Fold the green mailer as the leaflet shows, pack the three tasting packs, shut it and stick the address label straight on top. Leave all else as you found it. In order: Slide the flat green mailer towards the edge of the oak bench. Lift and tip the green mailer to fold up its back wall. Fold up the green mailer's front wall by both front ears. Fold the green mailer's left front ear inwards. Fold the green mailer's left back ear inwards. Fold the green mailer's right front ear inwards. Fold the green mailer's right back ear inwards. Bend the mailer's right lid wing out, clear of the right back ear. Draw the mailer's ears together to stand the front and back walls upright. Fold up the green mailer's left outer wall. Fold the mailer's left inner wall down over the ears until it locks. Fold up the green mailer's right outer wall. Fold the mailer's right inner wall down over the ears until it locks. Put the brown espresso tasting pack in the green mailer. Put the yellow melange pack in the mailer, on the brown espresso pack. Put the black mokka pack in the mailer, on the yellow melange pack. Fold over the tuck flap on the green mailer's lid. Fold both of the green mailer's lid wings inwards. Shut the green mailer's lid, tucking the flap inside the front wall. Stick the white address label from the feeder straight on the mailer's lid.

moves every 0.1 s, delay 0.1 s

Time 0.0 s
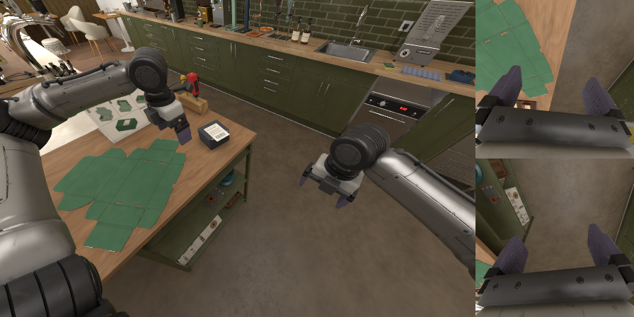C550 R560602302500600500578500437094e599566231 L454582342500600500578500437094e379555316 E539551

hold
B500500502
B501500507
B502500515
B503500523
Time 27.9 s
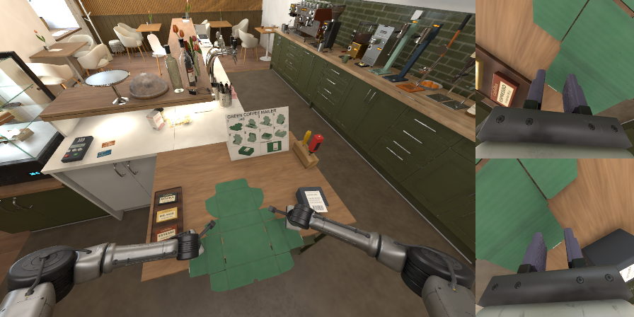C549 R563694321499594534516467593030e623619258 L455694295491594532555532423030e389615258 E496549

R510499483516493500500 L499499481516507506500
R510499483517494499500 L500499481516507506500e499510492
R510498483517494499500 L500499480516508507500e500510493
R509498483517493500500 L500498480516508507500e501511491
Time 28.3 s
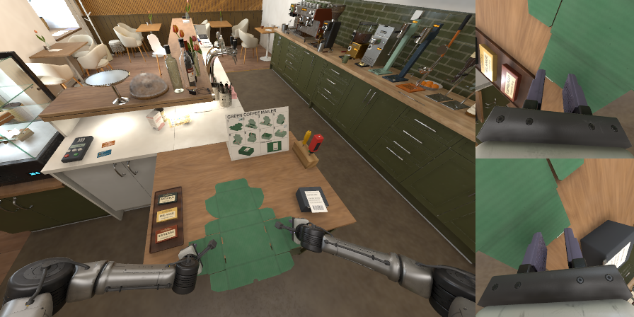C549 R567693313495583556507445583030e631619247 L455693286488583555542555428030e388619253 E496549

R510498483517493500500 L500498480516508506500e501512490
R510498482517494500500 L500498480516508506500
R509498482518494500500 L499498480516507506500
R509498482518493499500 L500498480516507506500
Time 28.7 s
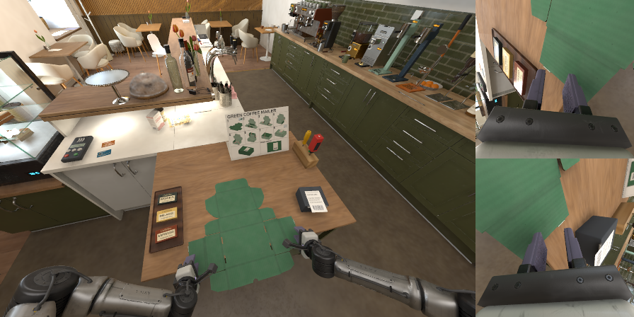C549 R571692307490569572500428569030e637620235 L455692279488568573529572437030e388624249 E496549

R509499482517494499500e506501478 L501499480516508506500e501517483
R509499482517494500500e504502481 L501500480516508506500e498520473
R506504482518495501500e500507481 L500503480517506506500e499523468
R504508482518497501500 L501508481517505506500e502523467
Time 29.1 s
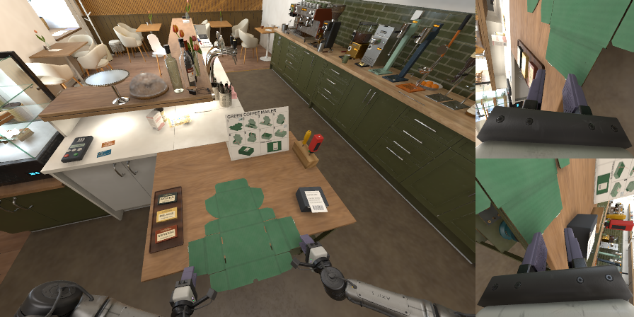C549 R575692299483548586494412548030e640621225 L455692270493547588516587454030e388631241 E496549

R502513483518498502500 L502513483518505505500e506524467
R500516483518499503500 L502516484518505504500e510523473
R499518483518500504500 L502518484517504504500e513521477
R498517484516500504500 L502517486516503503500e515519478
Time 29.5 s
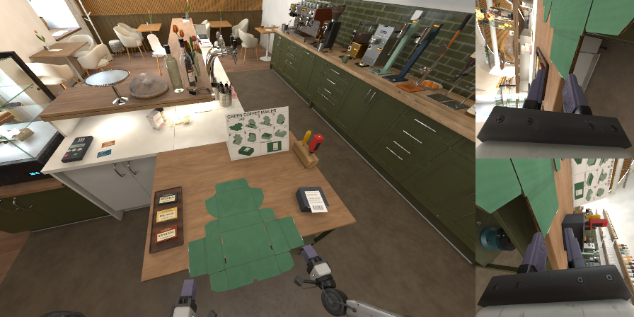C549 R577697290478520595495402519030e636628219 L456697261498519598504598481030e391642228 E496549

R498512489512500503500 L502513490512502502500e512515482
R499507493507500502500 L502508493507502501500e507509488
R500503498 L500503497503501501500
R500501500501500500500
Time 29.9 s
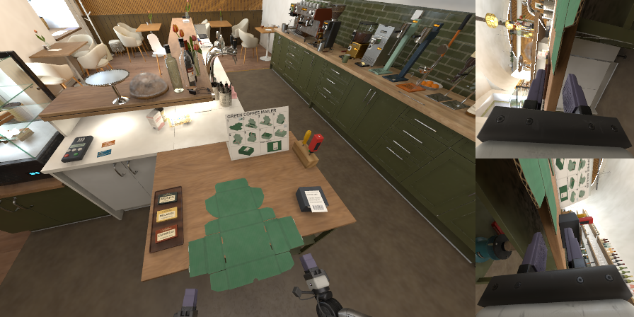C549 R576703284477501597500400501030e629637216 L457703256501501600501600499030e396648220 E496549

hold
R500500500
R500500500 L500500501
R499500504 L500500505
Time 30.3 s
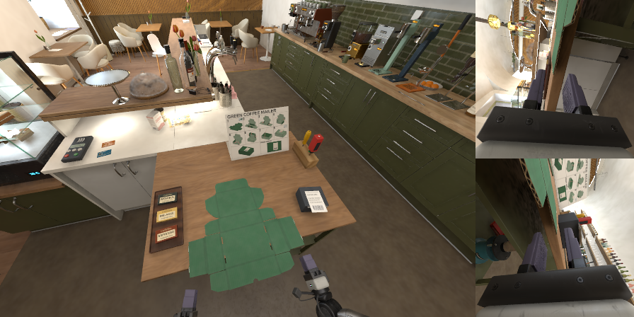C549 R576703284477500597500400500030e629637216 L456703256501500600500600500030e396648220 E496549

R498500510 L500500510
R496500518 L500500518
R494500524 L500500525
R494499526 L500500527
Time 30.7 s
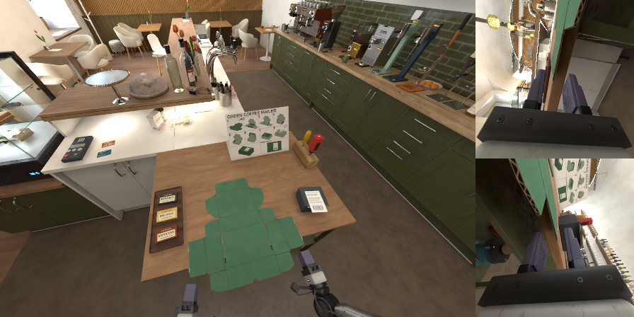C549 R575703288477500597500400500030e628638218 L456703260501500600500600500030e396648222 E496549

R494499524500500500470 L500500524500500500470
R495500516 L501500517
R497501510 L500500510
L500500504
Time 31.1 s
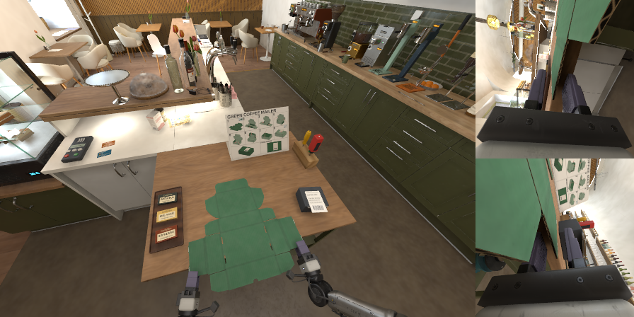C549 R572703298477500597500400500030e625640222 L457703270501500600500600500028e397647225 E496549

hold
R500500500 L500500500
hold
hold
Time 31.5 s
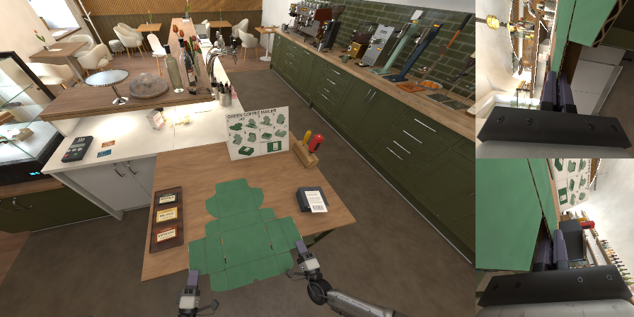C549 R572703299477500597500400500002e624640223 L457703271501500600500600500002e397647226 E496549

R501496495497500499500 L501496496497500499500
R503491489493500498500 L503492489493500498500e491494500
R506486478489500497500 L505487478489500497500e486492497
R508482468485500497500 L508482468485500496500e483491491
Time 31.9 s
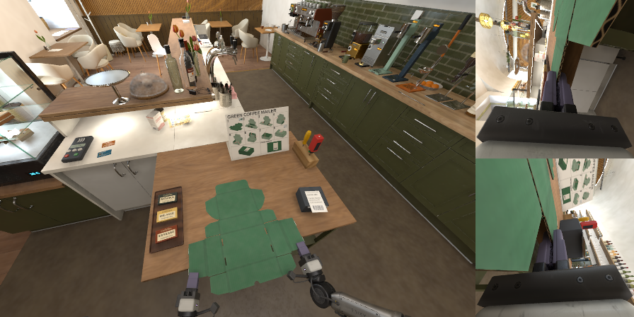C549 R573700296477508597498400507002e628637221 L457700268501507600502600493002e395645226 E496549

R509481458483500496500 L509481458483500496500e484493486
R510482453484500496500 L510482454483500496500e488496484
R511483454483499496500 L510483454483500496500e490498484
R510484457482499496500 L510484458482500495500e492498485
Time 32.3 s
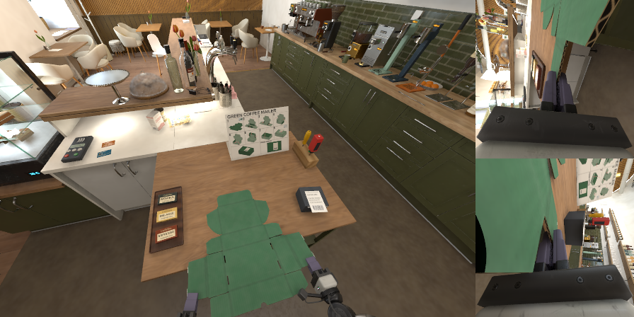C549 R577692278479532592493405531002e640623215 L461692250502531595508595469002e388643220 E496549

R507486468482499496500 L507486468481500495500e492496490
R504490480481499496500 L504490480481500496500
R501497498481499496500 L500497497481501496500
R498503511481499495500 L497503511481501495500
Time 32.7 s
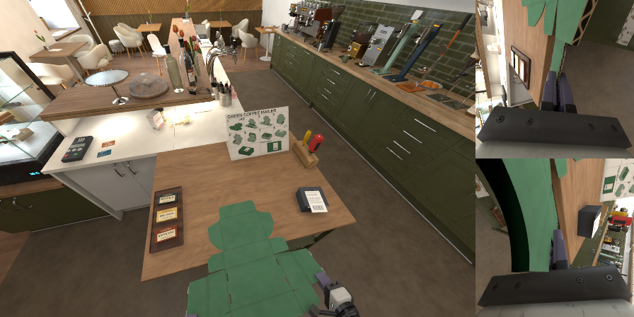C549 R580687266482557580487418556002e648609213 L464687238505555583514582445002e385641216 E496549

R496505521481499495500 L494505521481500495500
R495505525480499496500 L493505525480501495500
R494503528480500496500 L492503527480501496500e486475524
R494501529481500496500 L492502528481500496500e488474525
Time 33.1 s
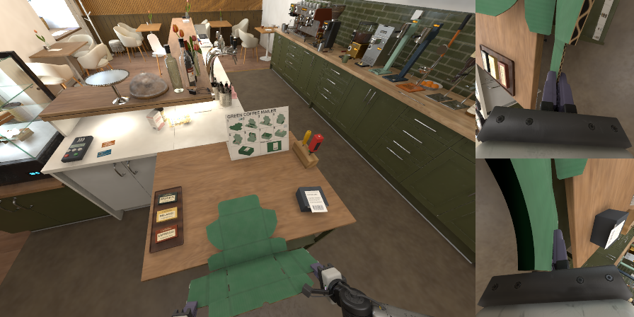C549 R578688274486578561482437576002e648607220 L462688247509575565518563425002e379634221 E496549

R494499529482499496500 L493499529482500495500e489474523
R493498528484500497500 L493498528484500496500e491476520
R494497523489500498500 L494498522489500497500
R497498514494500499500 L496498514494499498500
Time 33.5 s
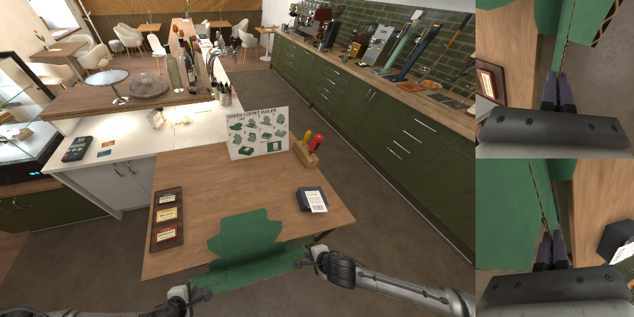C549 R575688285491592538478461589002e644609232 L460688257515589543521540411002e375623231 E496549

R500499503501501501500 L499499503500499500500
R502500495507501502500 L501500495506499501500
R504500486512500503500 L503500486512499503500
R506499478516500504500 L505500478516500504500
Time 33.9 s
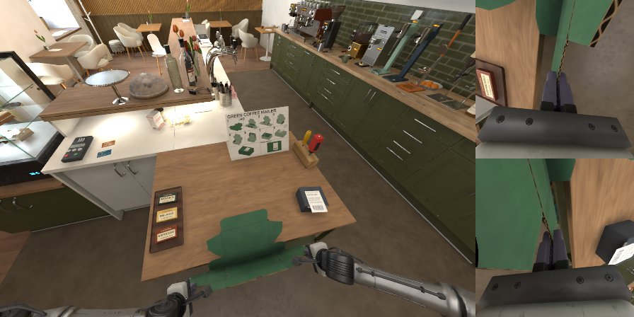C549 R575687284491591541479458588002e644609233 L460687257514588545521542412002e375622232 E496549

R507498475518501505500 L506499475518500504500
R506496477518500505500 L505497476519499504500
R506495480518500504500 L504494479518499504500e511520484
R505494482518500504500 L504494482518500504500e511517487
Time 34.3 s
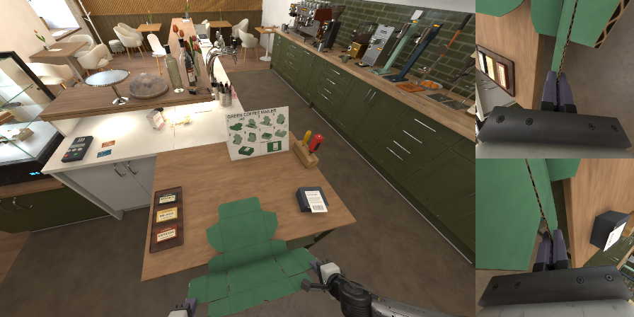C549 R578686274485576563482435574002e648606221 L462686246509574567518565426002e378632223 E496549

R504493488519500504500 L503494488518500505500e510515488
R502495494518500505500 L501495493518500505500e509512490
R499500504518500505500e496512495 L498500503518500505500e508509495
R497506513519500504500 L496506513518500504500
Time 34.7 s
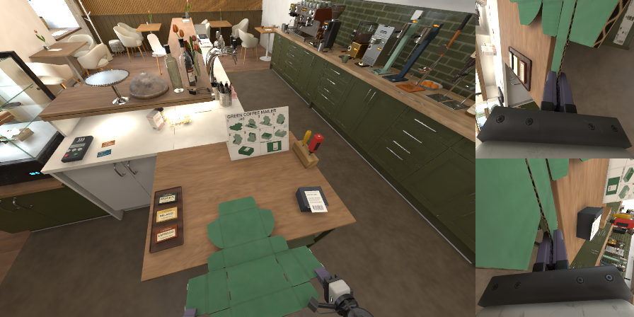C549 R579684269481558579487419557002e649606214 L463684242506556582514581443002e382638218 E496549

R495512523519500504500 L494512522518500504500
R494517528518500504500 L493518528518500505500
R493522534518500504500 L491523534518500505500e512507512
R492526537518500504500 L490526537518500504500e515508514
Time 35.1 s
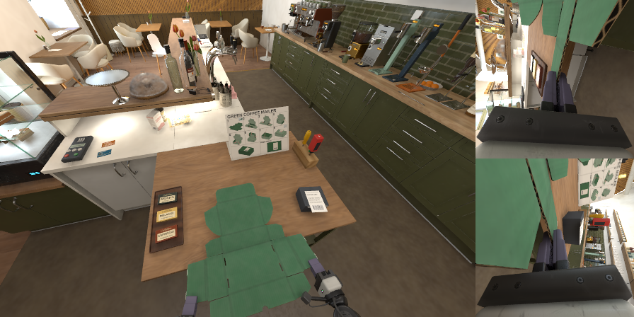C549 R576690279478530593493405529002e643618214 L461690252503529596507596471002e386641219 E496549

R492527536517501504500 L490527536517499504500e518510512
R493525531515501504528 L492526530515499504528e520511509
R496519522512501503500 L494520522511499503500
R498512514507501501500 L496512514507499502500
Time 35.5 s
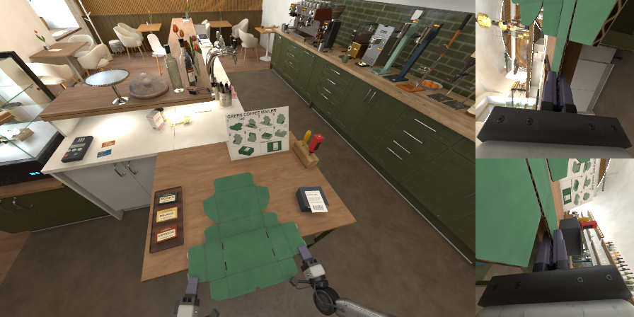C549 R573700292476507597499400507002e630635219 L458699265502506600502600494002e394645224 E496549

R499506506503501500500 L498506506503499501500
L500502501
R500500500500501500500
hold
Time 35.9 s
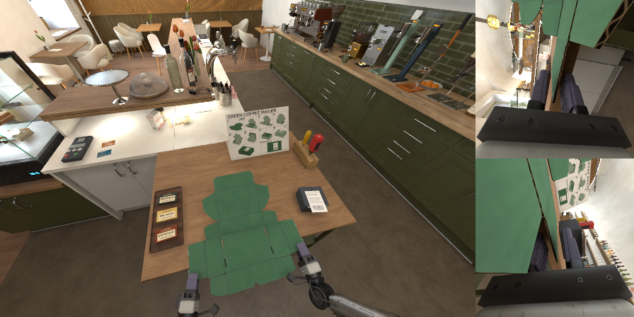C549 R572703296476500597500400500030e625640221 L457703268501500600501600500028e397647225 E496549

hold
hold
R499500495 L502500496
R499500490 L506500492
R498500481 L511501485
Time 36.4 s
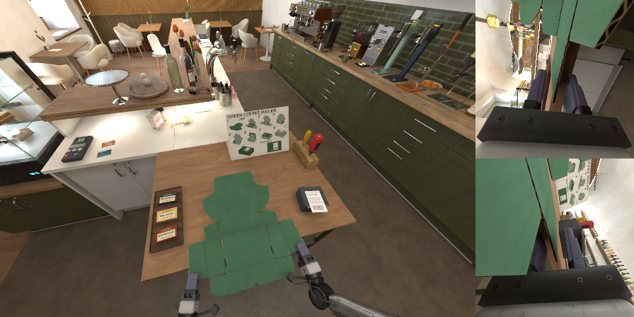C549 R572703296477500597500400500030e625640220 L457703268501500600500600500030e397647225 E496549

R496500475 L516501480
R490501473 L521500480
R484500475 L525500485
R478500481 L527500493e520510501
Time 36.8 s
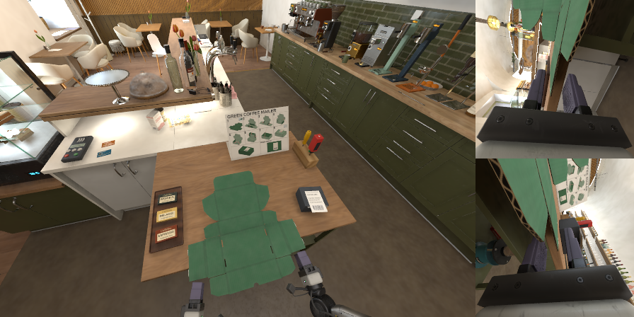C549 R570703286477500597500400500030e626640216 L464703260501500600501600500030e401651222 E496549

R475500486 L529500499e522509504
R474500490 L528499503e522508504
R476500491500500500470 L525499503500500500470
R483500494 L518500502
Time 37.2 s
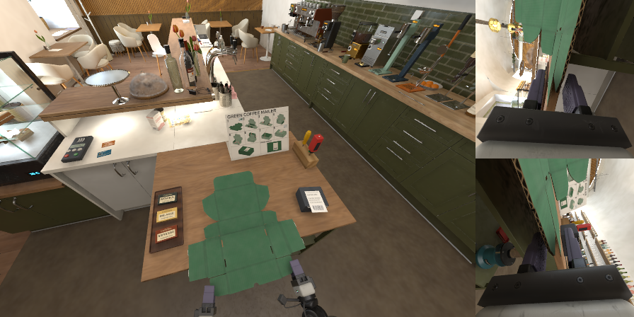C549 R560703279477500597500400500030e622644212 L476703259501500600501600500030e410655222 E496549

R490500497e496503502 L510500502
R495499499 L505500501
hold
hold
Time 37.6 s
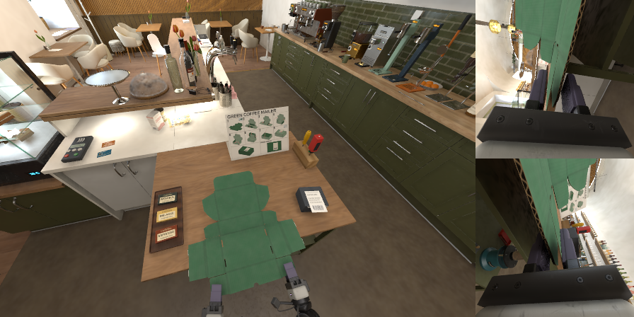C549 R554703277477500597500400500015e620646212 L481703260501500600500600500022e414657223 E496549

hold
hold
hold
hold
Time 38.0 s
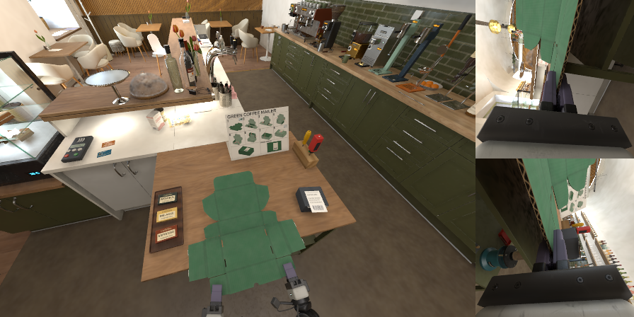C549 R554703277477500597500400500002e620646212 L481703260501500600500600500002e414657223 E496549

hold
R500500500497500500500 L500499500497500499500
R500499500493500499500 L500498501493500499500
R500497501488500497500 L500497501488500498500
R500496501485500496500 L500496501485500496500
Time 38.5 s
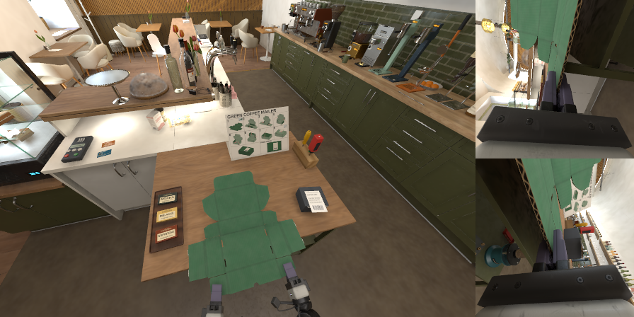C549 R554703277477508597499400507002e621645212 L481703260501507600501600493002e413656223 E496549

R500495502483500496500 L500495501483500495500
R500495502481500495500 L500495501481500495500e485491506
R500495502481500495500 L500495502481500495500e485491508
R500495502481500496500 L499496502481500496500e486491507
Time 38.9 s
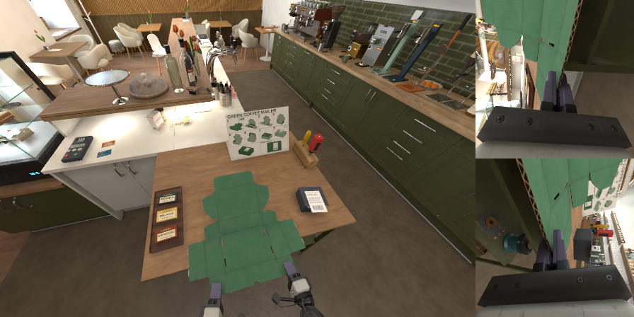C549 R554700278478534592492406533002e627639212 L481700260502532595508594467002e407653224 E496549

R500496502481500496500 L499496502481500496500
R499496503481500496500 L499496502481500496500
R499497503481500496500 L499497503481500496500
R499497503481500495500e504489524 L499497503481500495500
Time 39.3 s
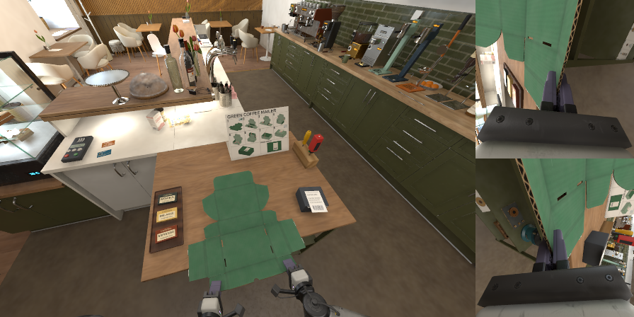C549 R554698279481559579487419557002e631634218 L481698261505557582514581443002e401649227 E496549

R499496503481500495500 L499497504481500495500
R500497504481500496500 L499497504481501496500e491488514
R499498503481500496500 L499498504481501496500e491487515
R499497504481500496500 L499498504481500495500e492487514
